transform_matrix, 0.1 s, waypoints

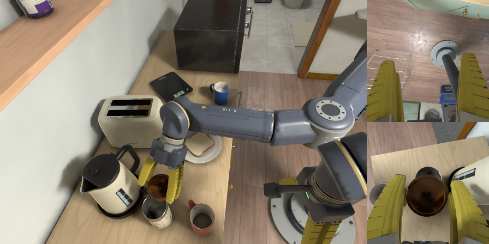R 876 -252 192, 56 34 -76, 51 -86 -1, 81. L 604 -8 252, 0 0 -100, -44 -90 0, 110. Camera 870 12 789, -23 -59 -77, -88 47 -9
right matrix: 0.655 0.509 0.559 0.876 0.382 -0.861 0.336 -0.252 0.652 -0.007 -0.758 0.192; gripper: 0.081
left matrix: 0.900 -0.436 0.001 0.604 -0.436 -0.900 0.000 -0.008 0.001 -0.001 -1.000 0.252; gripper: 0.110

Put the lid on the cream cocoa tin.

right matrix: 0.632 0.486 0.603 0.911 0.347 -0.874 0.341 -0.235 0.693 -0.006 -0.721 0.180; gripper: 0.071
left matrix: 0.900 -0.436 0.001 0.604 -0.436 -0.900 0.000 -0.008 0.001 0.000 -1.000 0.252
